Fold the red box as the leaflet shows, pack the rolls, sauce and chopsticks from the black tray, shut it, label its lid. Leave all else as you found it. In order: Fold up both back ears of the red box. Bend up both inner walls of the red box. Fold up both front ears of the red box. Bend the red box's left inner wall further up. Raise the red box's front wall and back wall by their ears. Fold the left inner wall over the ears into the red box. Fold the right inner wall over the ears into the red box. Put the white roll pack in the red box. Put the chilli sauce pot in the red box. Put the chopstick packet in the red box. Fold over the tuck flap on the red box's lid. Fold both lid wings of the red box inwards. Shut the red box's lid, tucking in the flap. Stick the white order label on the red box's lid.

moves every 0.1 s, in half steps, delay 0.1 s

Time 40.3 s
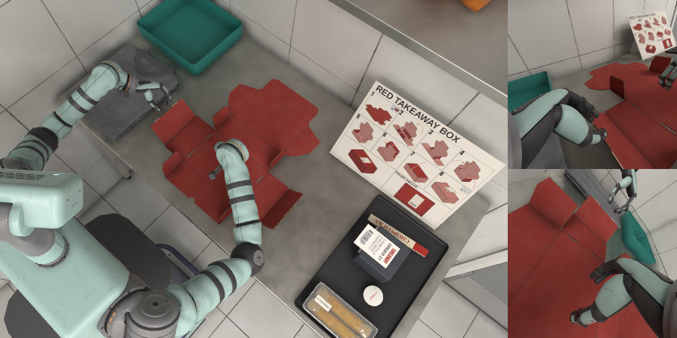C567 R480785377514599494451512586060t513503604i518575605m503576605e498749290 L425774424538582456424500435021t513477604i517444605m504443605e340758379

R502534500 L494562517m500498500
R501530496 L513564499t500502500
R501520496 L524554485
R501512496 L532536474
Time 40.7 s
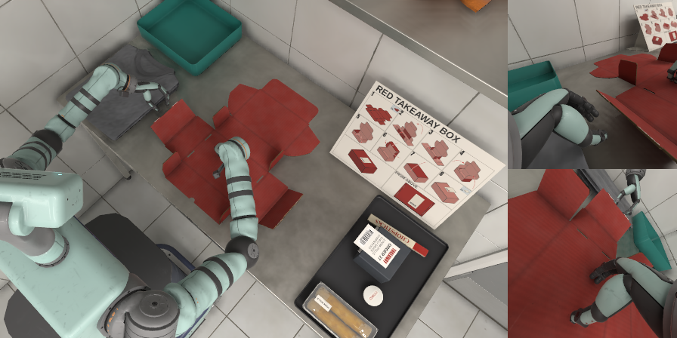C567 R480792379515599492445515582060t513503604i518575605m503576605e495750293 L423787430538582456424500435025t513480605i517442606m503441605e343761377

Ri501502501 L540520468
L542508466
L537498469
Ri501504501 L530484474500498498500
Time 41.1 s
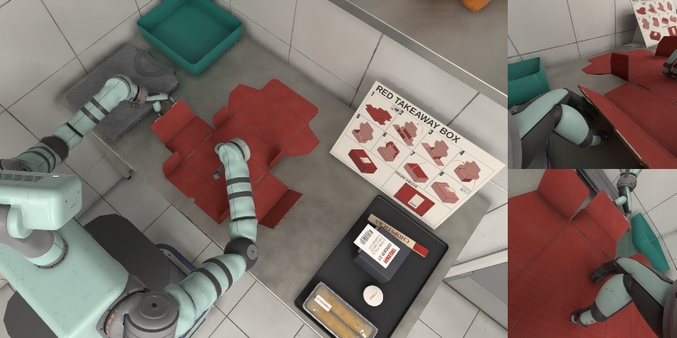C567 R480793380515599494445513583059t513503604i517573605m503576605e495751292 L430793424537582457424500434026t513480604i517442606m503441605e347764374

L524474477503498497500
Ri501505500 L521462478505496497500
L521454480509494496500
Ri502506499 L526452477515492495500i501499499e503512486
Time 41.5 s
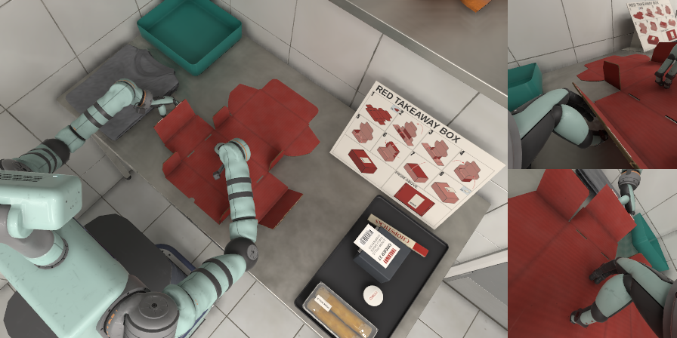C567 R480792380514599494445513583059t513503604i517573606m503576605e495751292 L436788418539582459426502433026t513480604i517442606m503441605e348765373

L529456472520492494500
L532460468520492492500i501498500
Ri502507500 L534464466518492492500i501498501
L531470470514494493500
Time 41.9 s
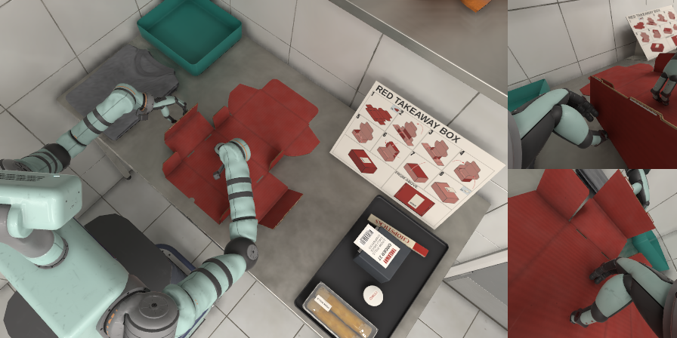C567 R480793380514599494445513583059t513503604i518574605m503576605e495751292 L442779414545585473431515429026t513480604i518443604m503441605e348768369

Ri502507500 L523478478509496496500t500503500i501494501m500497500
L498494502502500500500t502504500
Ri502508499 L472508527495502503500i500498500
L456506542491504504500i499500500
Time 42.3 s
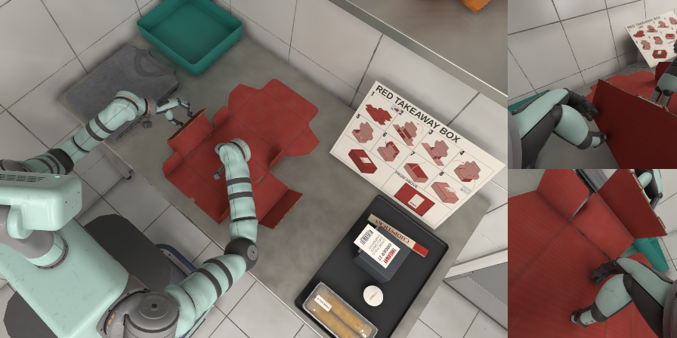C567 R480793379514599494445513583060t513503604i518574605m503576605e495751292 L445775410549585481433522429030t512481604i518438605m503439605e350770367

L454492541487506503500t500501500
R499504496 L471458528480510506500t500499500
R501496496 L492430508479514510500t500499500
R500484498497500497500 L502428490488520510500e511450552
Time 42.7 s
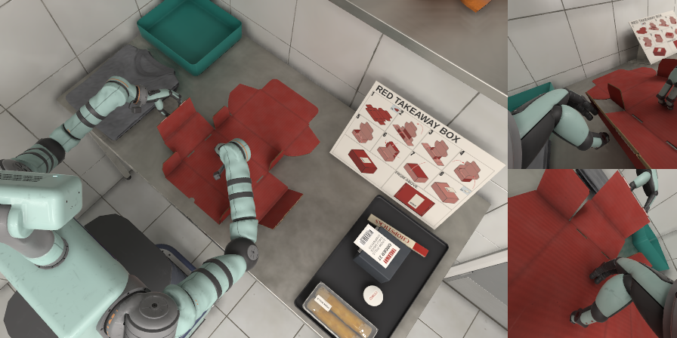C567 R480793379515599493445514583060t513503604i518576605m503576605e495751292 L437772418544584470429512430033t513484604i517438605m503438605e344763375

R498470498 L503444476498526508500t500498500i500503500m500503500e511464533
R499464496i499497501 L501468467511528505500t500494499i500505499m500502500e507482516
R499466494t500503500i498494501m500497500 L500486463518528502500t502478494i500515496m500507498
R499468496t500509500i498488501m500491500 L500498461522528501500t500499500i500501500m500501500
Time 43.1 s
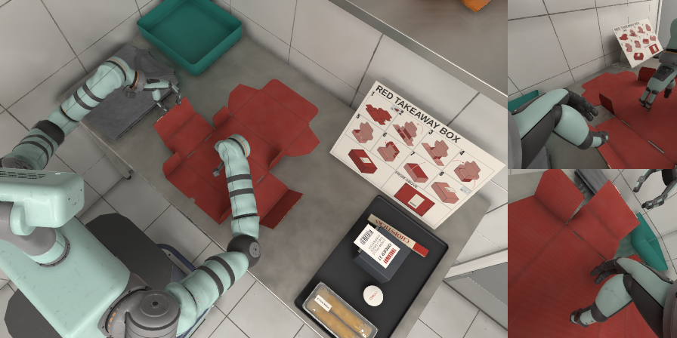C567 R480788380516598492445515582063t513503604i519581605m503576605e497748293 L437761414533586462418506444028t513481604i517441605m503440605e345755383

R500468498t500512500i499488500m500488500 L502504464523528499500t500493499i500505499m500504499
R500462498t500511500i500489500m500488500 L501506466522528501500t499510503i500493502m500498501
R501456496t500510500i500489500m500495500 L501504466522528501500
R505452497t500502500i500495500m500495500 L501502466522528501500m500498501
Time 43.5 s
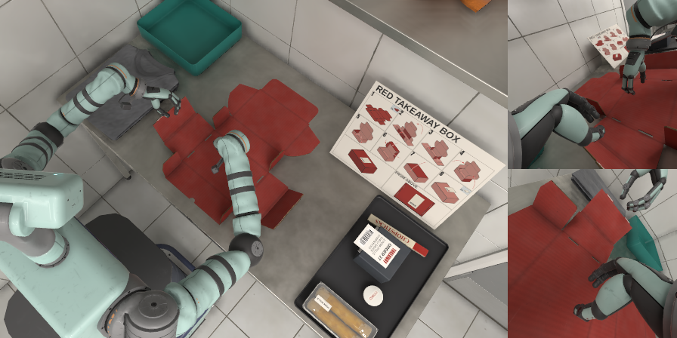C567 R480781379516598492446516582040t513513605i518567605m503564605e498746294 L437762407525592471408514464016t513473603i517446604m503443604e345756382

R509454496502498500500t500503500i500494500 L501502466522528501500
R520460494502496500500t500500499i500498500m500499500 L499504465523528499500e506512491
R532468493504494501500t501514497i500490498m500496499 L499504465523528499500
R541480491505492503500t500502500i500499500m500499500 L501504466522528501500
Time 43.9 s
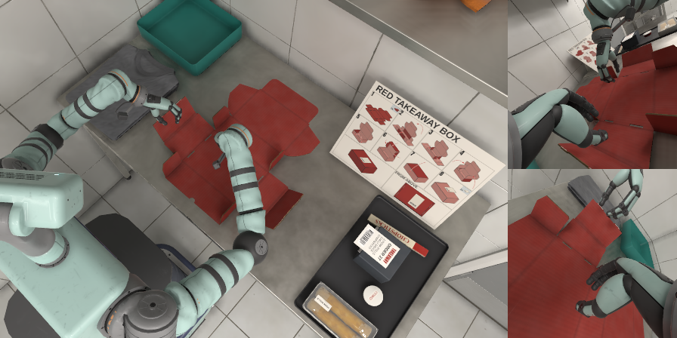C567 R483772379516598493444515582029t513518604i518560606m503560605e501741294 L436764400521596482403519487026t513480605i517441605m503441605e345758380

R547490490505490503500t500508499i500494499m500496499 L501504466522528501500
R549496490505490503500t499496501i500503500m500501500 L499504465522528501500
R549496490506490501500i500503500 L499504465522528501500
R549496490506488501500 L499504467522528501500
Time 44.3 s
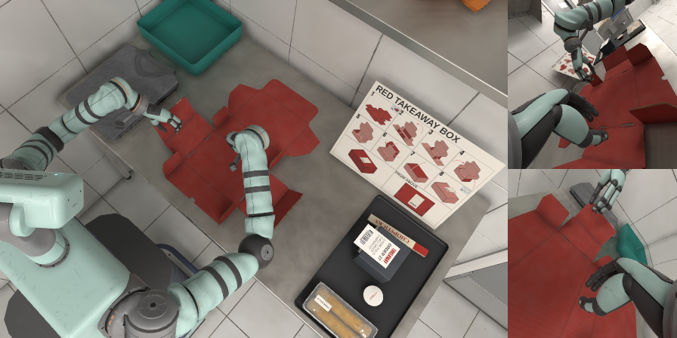C567 R491769378514599497439511579019t513525603i518555605m503557605e505740291 L437765394518598494402519509026t513480605i517441605m503441605e345759379

R549496490505488503500 L499504467522528501500e508508493
R550496488505490503500 L499504465522528501500
R550494488506490501500 L499504465522528501500
R549496490506490501500 L498504463523528499500
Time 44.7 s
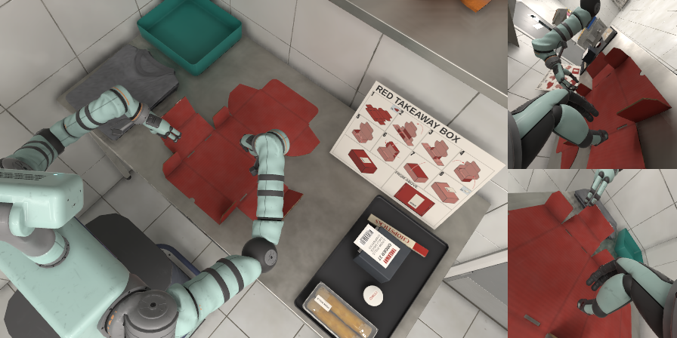C567 R504769376512599503432506573025t512521604i518559605m503559605e507739289 L436767387518598509407514535026t513480605i517441605m503441605e345760378

R549496492506490501500 L498504463523528499500
R545494491506490501500 L498506465522526501500
R539494492504492501500 L497506467520526500500
R528496494504496501500 L499504469516522501500
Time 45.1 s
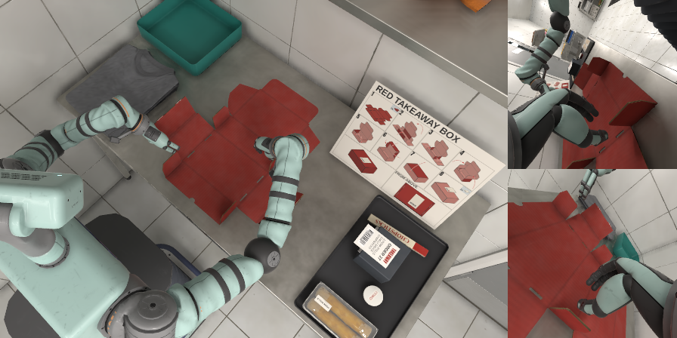C567 R513769375510599508427502568025t512521604i518559605m503559605e508737289 L436768381521596521416507553026t513480605i517441605m503441605e345761377

R515498495502498500500 L499502477512516501500e509508496
L499500487506508499500
R501496496
hold
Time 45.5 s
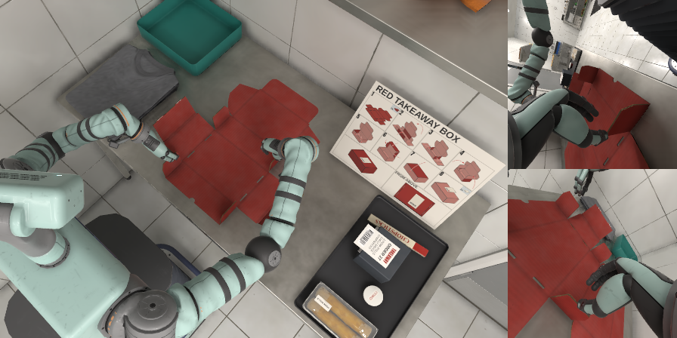C567 R518769374509599510425500566025t512521604i518559605m503559605e509736289 L436769375525593528424500565026t513480605i517441605m503441605e346762376

hold
hold
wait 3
R498514498 L502512502
R500530498i500499500m500499500 L505528505t500498500i500501500
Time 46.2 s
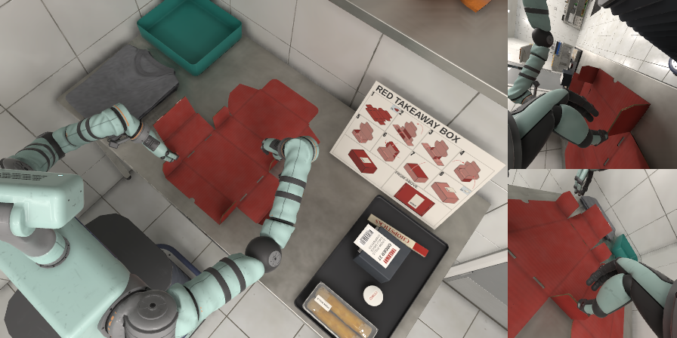C567 R519769374509599510425500566025t512521604i518559605m503559605e509735289 L436770375525593528424500565026t513480605i517441605m503441605e346762376

R502536500t501505499i500498500 L508534508t500499500m500501500
R500534502t500502500i500499500 L508534510t500496500i500503500m500503500
R500532500t500504500i500496500m500496500 L507530508t500496500i500505500m500505500
R502526498t500502501 L505524505t500492498i500505499m500502499
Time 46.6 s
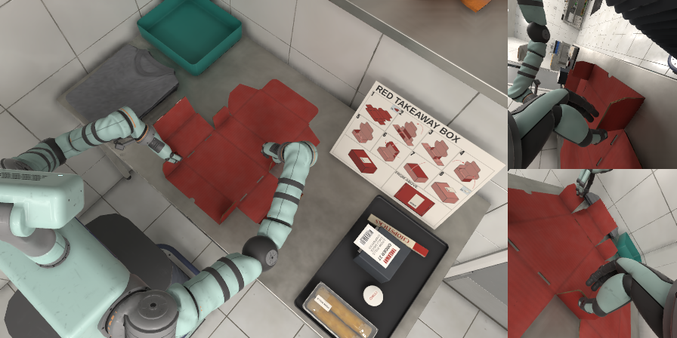C567 R519777375509599510425500566022t513523604i518557605m503558605e507738290 L438778378525593528424500565022t513478605i517443605m503443605e346765373

R500514500t500502500i500499500m500499500 L503514503t500498500i500502500m500502500
Rt501513496i500492498m500496499 Lt500494499i500504499m500502500
R498496498t500503499i500498500m500499500 Lt501486496i500510497m500505499
Rt501509497i500494498m500497499 Lt500499500i500502500m500503500
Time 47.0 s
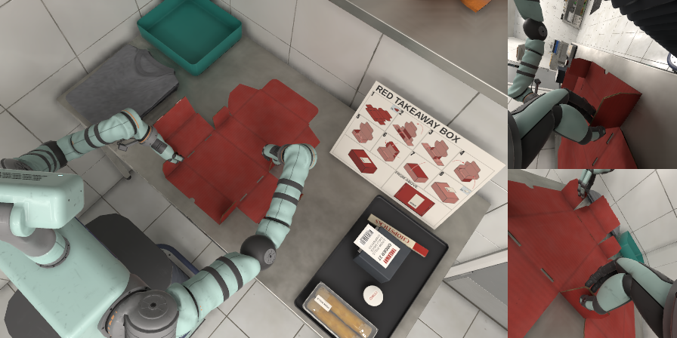C567 R519781375509599510425500566009t513530603i518551604m503554604e506739291 L439781379525593528424500565011t513471604i517448605m503446605e346767371

Rt502514495i500491497m500495498 Lt500500501i500501501m500504500
Rt503521490i499486494m500492497 Lt499507502i500495502m500503501
Ri499488495 Lm500504501
Rt502516492i499486494m500495498 Li500497500m500504500
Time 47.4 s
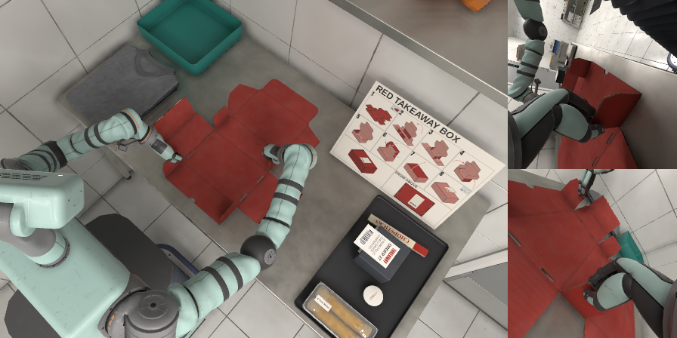C567 R519781375509599510425500566000t514538601i517548603m503549603e506739291 L439781379525593528424500565008t513471604i518449605m503451605e346767371

Rm500495498 Lm500505500
Rt502516492i500485494m501494498 Lt500499500i500502500
Rt502518492 Lt501487496i500509497m500503498
Rt503518491 Lt500498500i500502500m500502500
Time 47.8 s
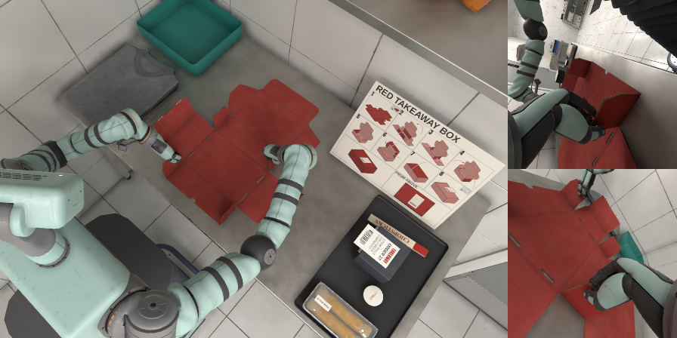C567 R519781375509599510425500566000t513537601i516547603m504548603e506739291 L439781379525593528424500565007t512472604i518449605m503456605e346767371

Li500503500m500501500
Rt503519491i501484493m500493498 Lt500504501m500500501
Li500504501m500499500
Li500504500
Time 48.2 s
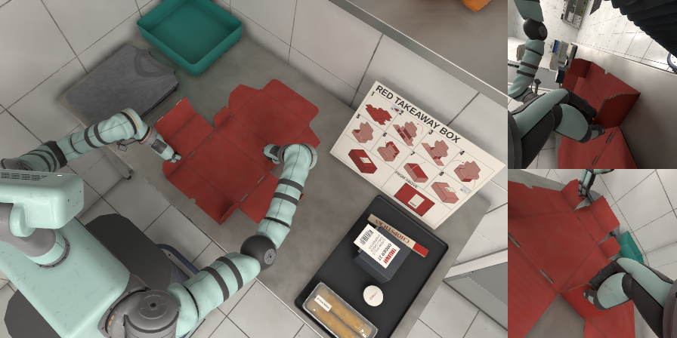C567 R519780375509599510425500566000t513537602i515547604m504548604e506739291 L439780378525593528424500565004t512471604i518453605m503456606e346767371

Li500505500
Rt504520489 Lt501489497i500506497m500505498
Lt500497500i500502500m500503500
Lt500496499i500503499m500501499
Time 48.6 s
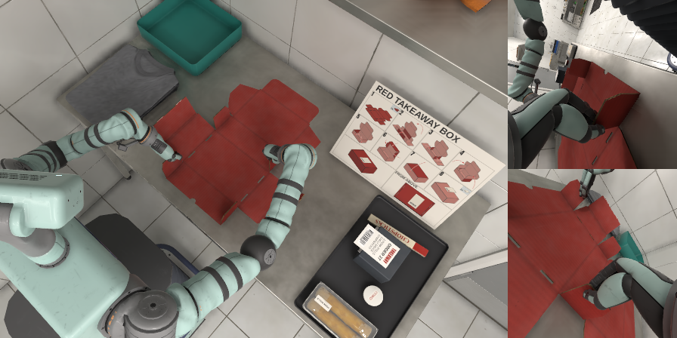C567 R519780375509599510425500566000t512537602i514547604m504548604e506739291 L439781379525593528424500565000t513470604i518457605m503457605e346767371

R498504498 L498502498t501486495i499512495m500503498
R498512498 L498508498t503476489i498518491m501507496
R500516498t503519490i502483492 L500512498t504473487i497519490m501508496e505510489
R501522496500500498500 L500516498500500502500t504472486e506510489
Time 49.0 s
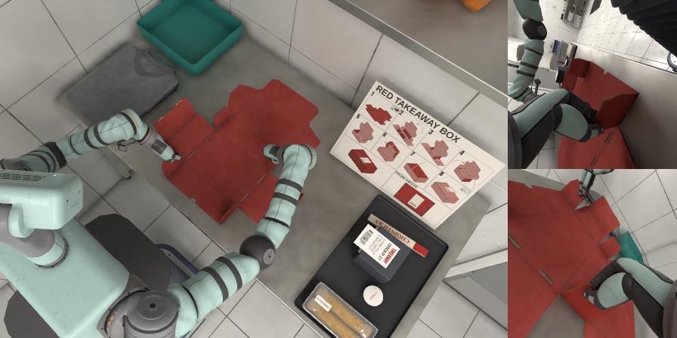C567 R519781375509599511425500566000t512538602i514547604m504548604e505739291 L439781378525593528424501565000t512469604i518459605m504459604e346767371

R498520491505500495500 L505514503494500507500
R493518484510500490500t504519490i498485493 L512510511489500512500m500507496
R489518477514500485500 L519508516484500515500
R486518472518498483500 L522508523480500518500
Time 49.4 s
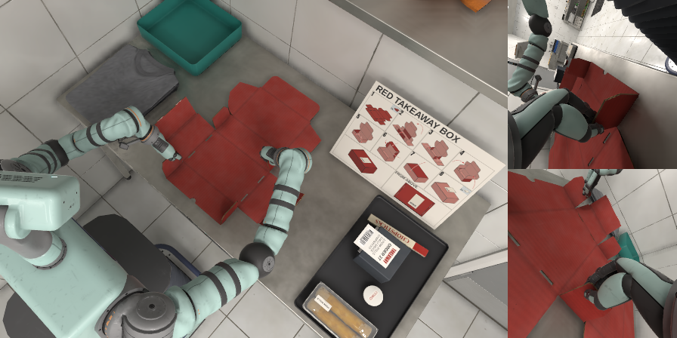C567 R518781375513598516425499566000t512538601i519547604m504548604e506742287 L439781379522595524424500565000t512469604i518459605m505460604e349766372

R484520472520498482500 L523510526477500520500
R483522474518500482500 L523512524479500520500
R485522476516500485500 L523514524482500517500
R487522477510498490500 L522516523485500513500
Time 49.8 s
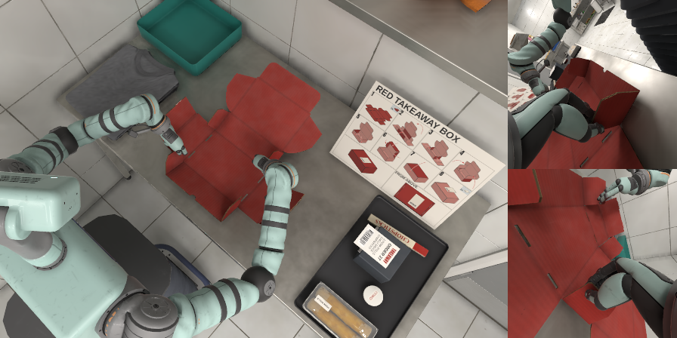C567 R514781370528590533425500566000t511539601i518548605m504549604e506752274 L443781383507599508424500565000t513469604i518460605m506460604e357759381

R486524479506498493500 L520518523492500510500
R486524479503500497500 L518520520497500505500
R488524479500500498500 L516522520498500502500
R488524481 L515522518498500502500
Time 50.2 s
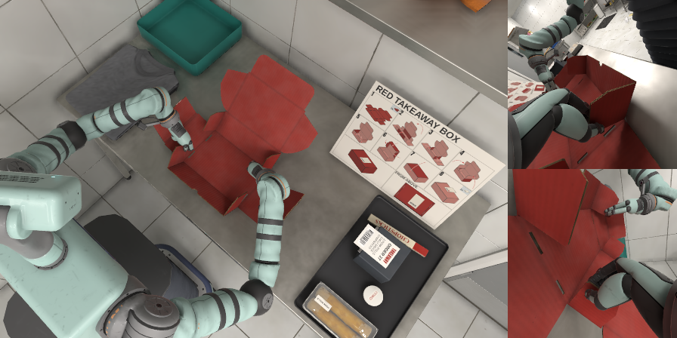C567 R510783365532587538425499566000t511539601i518548605m504549604e505758266 L447783387501600501424500565000t513469604i518459605m506459604e363756384

R488524481498500498500 L513522517
R487524483500500498500 L511522515500500502500e521506490
R487524483500500498500 L510522512500500502500e521506490
R489526485500500498500 L510522512500500502500e520504494
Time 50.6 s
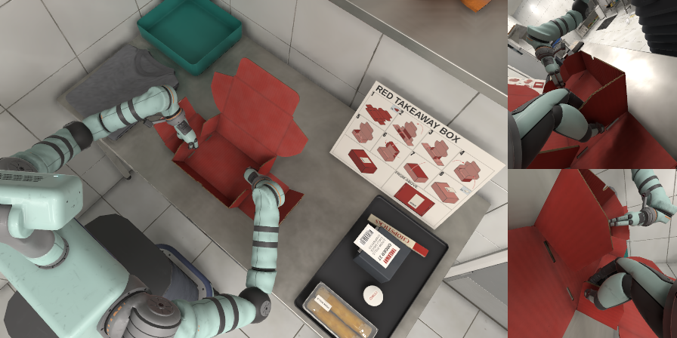C567 R508787363533586539425499566000t512539601i518548605m504548604e503761262 L450786390500600499424500565000t513469604i518459605m506459604e368756383

R488526487500498498500 L510524512500500502500
R490526488500498498500 L508524512500500502500
R492526490500500498500 L506522510
R492522492500500498500 L505520507500500500500
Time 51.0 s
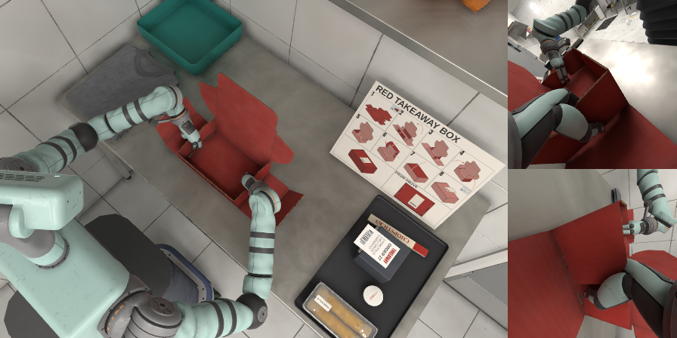C567 R506792360535584541424500565000t513539601i518548605m504548604e501764258 L452791393498600498424500565000t514469604i518459605m506459604e371756382

R495518493500500498500 L501516506
Rt501518490i499483492
Rt502518490 L500508502t502474487i498518490
hold
